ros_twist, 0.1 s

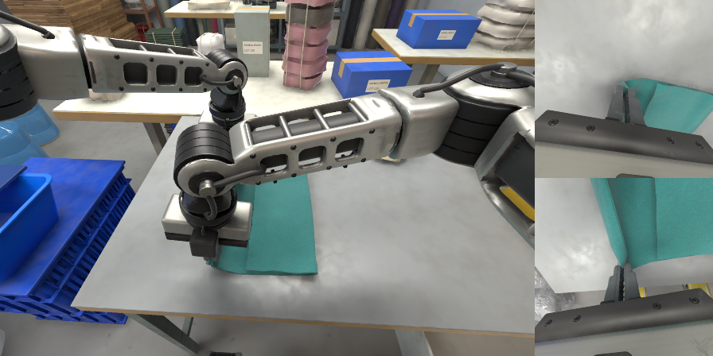R 296 107 796, -1 14 -99, 1 -99 -14, 4. L 522 111 797, 0 7 -100, 2 -100 -7, 6. Base. Head 3 46. Camera 120 4 1163, 70 4 -72, 5 -100 0

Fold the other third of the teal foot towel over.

right_twist: {linear: {x: 0.001, y: -0.062, z: 0.052}, angular: {x: 0.13, y: 0.03, z: 0.00}}
right_gripper: {position: 0.000}
left_twist: {linear: {x: 0.002, y: -0.060, z: 0.061}, angular: {x: 0.16, y: -0.04, z: -0.01}}
left_gripper: {position: 0.007}
cmd_vel: {linear: {x: 0.000, y: 0.000}, angular: {z: 0.00}}
head: {pan: 0.00, tilt: 0.00}
